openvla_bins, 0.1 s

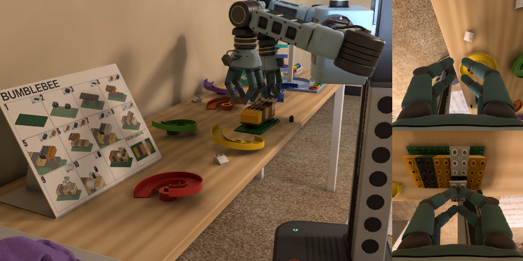R 263 -129 1669, 14 96 23, 48 -27 84, 5, tips 18 -9 131, 19 12 132, -19 5 130, -19 -5 130. L 130 -90 1299, 1 95 32, -75 -20 63, 13, tips 19 14 131, 19 -15 131, -19 -14 131, -19 14 131. Base. Camera 492, 0 -95 -30

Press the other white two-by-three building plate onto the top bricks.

127 129 128 128 129 126 0 128 128 128 128 128 128 128 128 128 128 128 128 128 128 128 128 128 128 30 128 128 128 128 128 128 128 128 128 128 128 128 128 128 128
